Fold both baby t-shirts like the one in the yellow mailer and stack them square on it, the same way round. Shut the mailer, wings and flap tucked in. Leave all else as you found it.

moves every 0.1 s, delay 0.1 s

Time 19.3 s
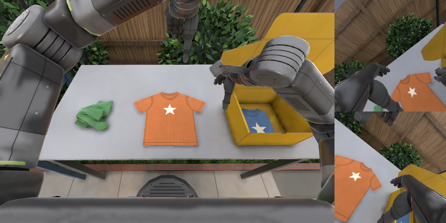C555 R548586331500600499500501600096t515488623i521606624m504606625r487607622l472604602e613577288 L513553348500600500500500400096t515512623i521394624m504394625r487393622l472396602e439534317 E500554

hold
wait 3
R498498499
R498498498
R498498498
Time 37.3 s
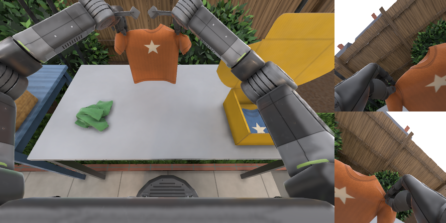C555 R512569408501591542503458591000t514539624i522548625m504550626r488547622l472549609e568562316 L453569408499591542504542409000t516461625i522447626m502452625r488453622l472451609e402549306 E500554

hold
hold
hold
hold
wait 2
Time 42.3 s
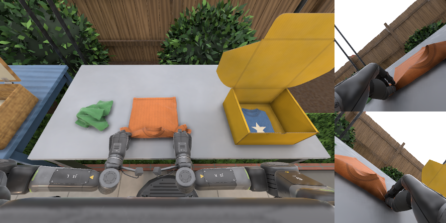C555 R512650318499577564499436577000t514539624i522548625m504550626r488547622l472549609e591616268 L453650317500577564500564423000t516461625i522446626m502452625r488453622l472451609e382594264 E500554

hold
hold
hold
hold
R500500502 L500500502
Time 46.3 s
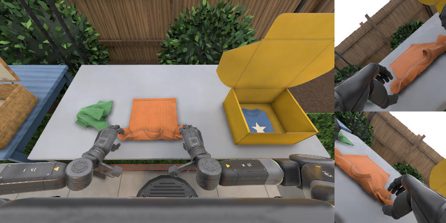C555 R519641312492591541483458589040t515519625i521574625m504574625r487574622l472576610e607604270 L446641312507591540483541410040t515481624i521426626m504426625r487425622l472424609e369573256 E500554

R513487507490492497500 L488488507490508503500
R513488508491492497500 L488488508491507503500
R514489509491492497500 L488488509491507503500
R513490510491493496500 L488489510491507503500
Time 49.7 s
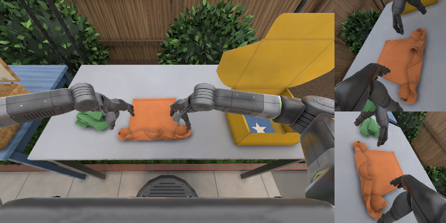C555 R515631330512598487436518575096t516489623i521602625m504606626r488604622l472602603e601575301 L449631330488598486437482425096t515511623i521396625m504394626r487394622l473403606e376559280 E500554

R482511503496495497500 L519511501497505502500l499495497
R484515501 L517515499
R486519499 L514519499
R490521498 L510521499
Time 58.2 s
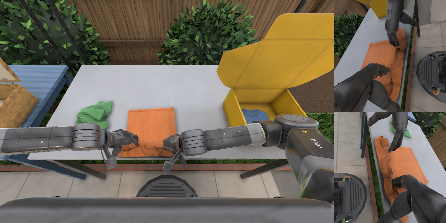C555 R509648295518597482431526568096t515488623i521606624m504606626r487607622l472604602e596591295 L455640298484598485429478433096t515512623i521394624m504394625r487393622l472398604e372565272 E500554

L504489518502505498500
R501499500 L508491523502506497500
L510491527503507497500
L513492531503507496500
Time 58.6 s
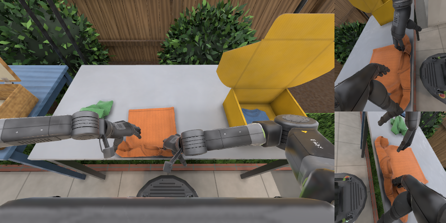C555 R509648295518597482431526568096t515488623i521606624m504606626r487607622l472604602e596591295 L458636306487599489423483439096t515512623i521394624m504394625r487393622l472398604e373562274 E500554

L514493534503507496500
L515495536503507496500e514495523
L515497537503508497500e515495524
L515499537502508497500
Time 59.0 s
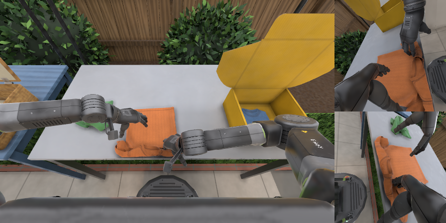C555 R509648295518597482431526568096t515488623i521606624m504606626r487607622l472604602e596591295 L464633321491599494416490447096t515512623i521394624m504394625r487393622l472398604e377561282 E500554

L515500536502507497500
L514503536502507497500
L514505536502507497500
L513507533501507497500
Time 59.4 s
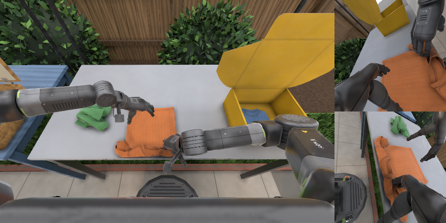C555 R509648295518597482431526568096t515488623i521606624m504606626r487607622l472604602e596591295 L470635337495600497410494457096t515512623i521394624m504394625r487393622l472398604e384561291 E500554

L512508531502506497500
L509510526502506498500
L507510521502506498500
L505511516501505498500
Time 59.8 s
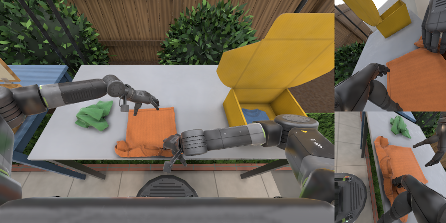C555 R509648295518597482431526568096t515488623i521606624m504606626r487607622l472604602e596591295 L474639349499600499406498465096t515512623i521394624m504394625r487393622l472398604e392565298 E500554

L503513512501505499500
L501517509501505500500
L500520506500504500500e510512503
L499513503500502500500e506506502
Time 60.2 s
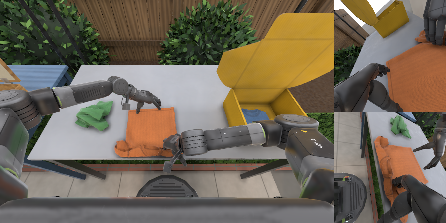C555 R509648295518597482431526568096t515488623i521606624m504606626r487607622l472604602e596591295 L475645355500600500404500472096t515512623i521394624m504394625r487393622l472398604e398571300 E500554

hold
L500499499
hold
hold
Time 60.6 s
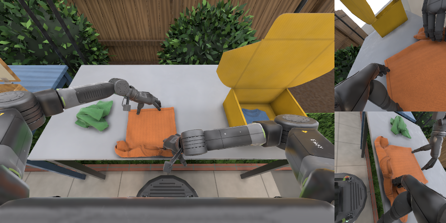C555 R509648295518597482431526568096t515488623i521606624m504606626r487607622l472604602e596591295 L475648355500600500404500474096t515512623i521394624m504394625r487393622l472398604e399572301 E500554

hold
hold
L500498499
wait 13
L500502498
L500505498
L500507497
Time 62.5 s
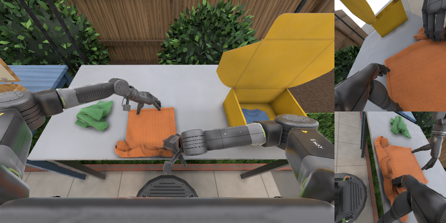C555 R509648295518597482431526568096t515488623i521606624m504606626r487607622l472604602e596591295 L475648355500600500404500473096t515512623i521394624m504394625r487393622l472398604e399572301 E500554

L501508497
L501508497
L500506497
hold
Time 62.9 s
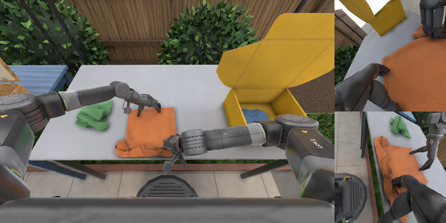C555 R509648295518597482431526568096t515488623i521606624m504606626r487607622l472604602e596591295 L475652354500600499404500473096t515512623i521394624m504394625r487393622l472398604e400574300 E500554

hold
hold
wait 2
L500500500
L501500502500501500500m500501500
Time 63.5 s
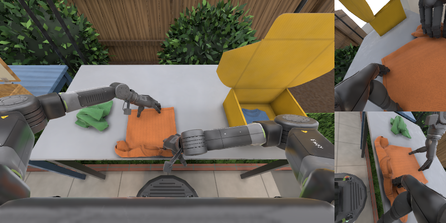C555 R509648295518597482431526568096t515488623i521606624m504606626r487607622l472604602e596591295 L475653354500600500404500473096t515512623i521394624m504393625r487393622l472398604e400575300 E500554

L501500505
L501500508m500501500
L501499509
L501499510
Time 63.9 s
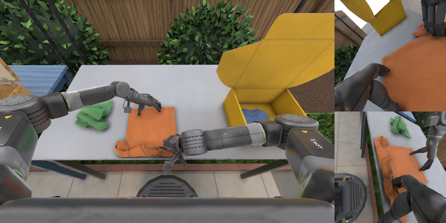C555 R509648295518597482431526568096t515488623i521606624m504606626r487607622l472604602e596591295 L475653357501600500403501474096t515512623i521394624m504394625r487393622l472398604e401576301 E500554

L501500511500501501500
L501500511
L500499511
L500500512
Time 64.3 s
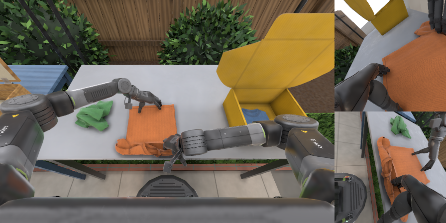C555 R509648295518597482431526568096t515488623i521606624m504606626r487607622l472604602e596591295 L475653361500600500403500475096t515512623i521394624m505394625r487393622l472398604e405577303 E500554

L501500512500501500500
L501500512
L501500511m499500501
L501499510
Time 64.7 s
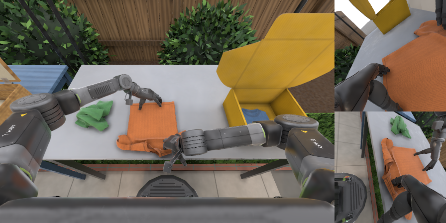C555 R509648295518597482431526568096t515488623i521606624m504606626r487607622l472604602e596591295 L476653367501600500403501476096t515512623i521394624m505394625r487393622l472398604e409578304 E500554

L501499508m498500501
L500500508500501501500
L500500507m499501500
L500500504
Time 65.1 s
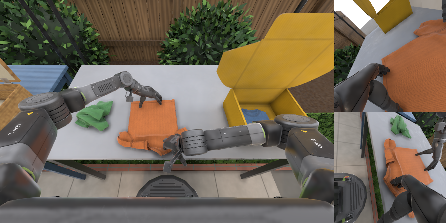C555 R509648295518597482431526568096t515488623i521606624m504606626r487607622l472604602e596591295 L476652371501600500403501477096t515512623i521394624m503393626r487393622l472398604e413579306 E500554

hold
hold
hold
hold
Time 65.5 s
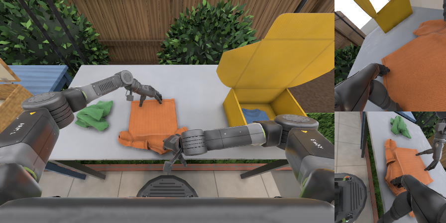C555 R508648295518597482431526568096t515488623i521606624m504606626r487607622l472604602e596591295 L476653371501600500403500477096t515512623i521394624m504393625r487393622l472398604e414579307 E500554

hold
hold
Lm500501500
hold
hold
hold
Lm500502500
hold
hold
Lm500501501
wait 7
Lm501502500
hold
hold
hold
Lm500501501
hold
hold
hold
hold
hold
hold
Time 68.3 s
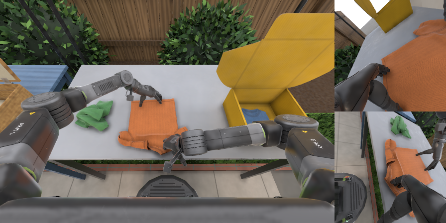C555 R509648295518597482431526568096t515488623i521606624m504606626r487607622l472604602e596591295 L476652371501600500403500477096t515512623i521394624m504394626r487393622l472398604e414579307 E500554

R496491500500502500500e496496506 Lm499501500
R493483502500504500500e491494510
R489480504500505500500
R488483504500506500500
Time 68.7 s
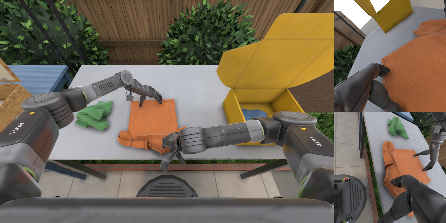C555 R507644296518597481434526571096t515488623i521606624m504606626r487607622l472604602e594589297 L476653371501600500403500477096t515512623i521394624m504394625r487393622l472398604e414579307 E500554

R486487506500506500500
R485493509500507500500
R482496513500508500500
R479497515500508500500
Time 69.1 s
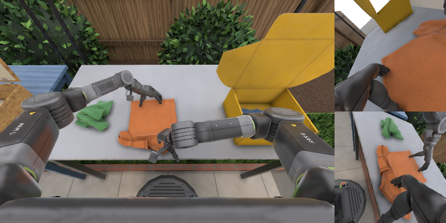C555 R500639299516597480441526577096t515488623i521606624m504606626r487607622l472604602e587589301 L476653371501600500403500477096t515512623i521394624m504394625r487393622l472398604e414579307 E500554

R477497519500508500500
R475498521501509500500
R474498521501509500500
R474498519501509500500 Lm500500501
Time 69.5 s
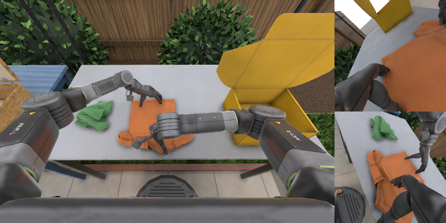C555 R490639307513597478451526583096t515488623i521606624m504606626r487607622l472604602e577591304 L476653371501600500403500477096t515512623i521394624m504394625r487393622l472398604e414579306 E500554

R475499516500508501500e473499506
R475501513500507501500e473499505 Le500497502
R475506511501506500500e473502502
R476510509501505500500e474504499 Lm500501500
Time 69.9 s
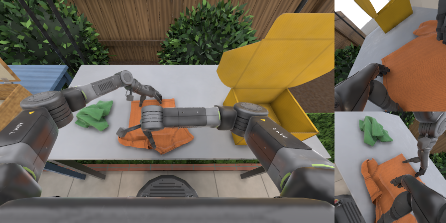C555 R479639314510597476461526588096t515488623i521606624m504606626r487607622l472604602e565591307 L476652371501600500403501477096t515512623i521394624m504393626r487393622l472398603e414578307 E500554

R481512507501504500500
R488513504500504501500
R495514499
R500515495
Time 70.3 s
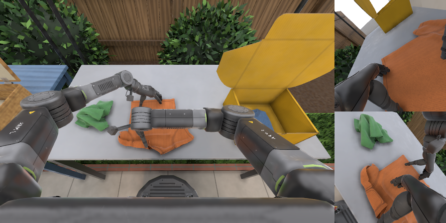C555 R472645317509597476467526591096t515488623i521606624m504606626r487607622l472604602e556593306 L476653371501600500403501477096t515512623i521394624m504393625r487393622l472398603e414578307 E500554

R501510493 L501500500
R501503492 L501500502
R500499491 L501500502m500501500
R500499490 L500500502
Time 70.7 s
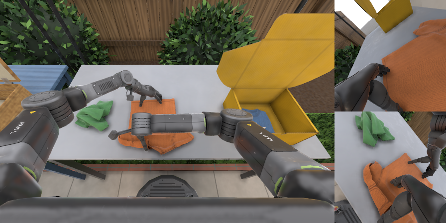C555 R472648314509597476466526591096t515488623i521606624m504606626r487607622l472604602e556595304 L476653372501600500403501477096t515512623i521394624m504394625r487393622l472398603e415578307 E500554

R500499490 L500500503
R500499490 L500500503
R500499489 L501499503
R500499488 L501499504
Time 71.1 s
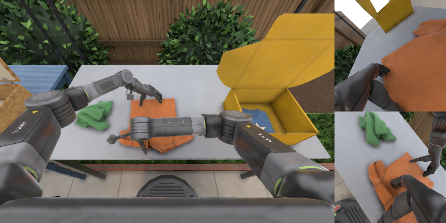C555 R471648310509597476466526591096t515488623i521606624m504607626r487607622l472604602e555597303 L476653373501600500403501477096t515512623i521394624m505394625r487393622l472398603e416579307 E500554

R500499488 L500500504
R501500487 L501500503m499501500
R501500486e498501500 L500500503
R501499487 L500499504m498500501
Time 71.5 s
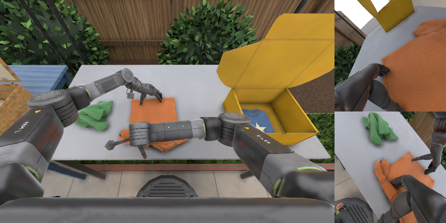C555 R471648306509597476466526591096t515488623i521606624m504607626r487607622l472604602e555598302 L476653375501600500403501477096t515512623i521394624m505394625r487393622l472398603e418579308 E500554

R500498487500499500500m500499500 L500499505
R500499486500498500500 L501499505
R501500486500498500500 L501500504
R501499487500498500500 L501500503
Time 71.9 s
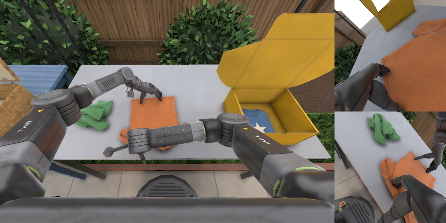C555 R471648300509597476465525590096t515488623i521606624m504606626r487607622l472604602e554599302 L476652377501600500403501477096t515512623i521394624m504394626r487393622l472398603e420579309 E500554

R501499488500498500500 L501500503
R500499488500497500500 L500500503
R501499488 L500500503
R501499489500498500500m501499500 L500500503
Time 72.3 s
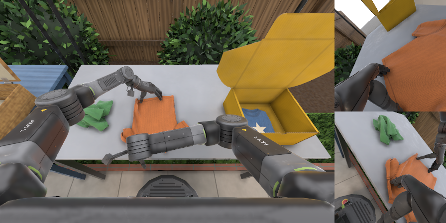C555 R471648295510597477462525589096t515488623i521606624m503608625r487607622l472604602e554600301 L476652378501600500403501478096t515512623i521394624m504394626r487393622l472398603e422579309 E500554

R501500489500498500500m501498500 L501500503
R501500490500498500500 L501500503m499500500
R501499490500498500500m502496500 L500500503
R501499491499498500500m502495501 L500500503
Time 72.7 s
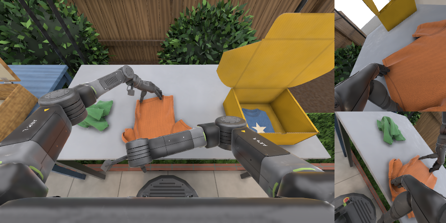C555 R471648292510597477460525588096t515488623i521606624m503609625r487607622l472604602e553601300 L476652379501600499403501478096t515512623i521394624m505394626r487393622l472398603e424579310 E500554

R501499494
Rm500500501 Lm498500500
Rm499501500
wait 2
Lm500501500
